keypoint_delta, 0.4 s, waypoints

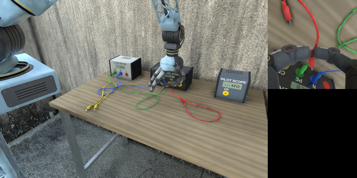R 178 419 821, 1 100 3, -100 1 -3, 1, tips 0 -15 157, 30 107 170, 0 10 160, -30 107 170. Camera 489, -2 46 89, 100 5 0

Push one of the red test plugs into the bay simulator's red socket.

R405504538507498495519499509t500502499i500500500m500496498r500499501
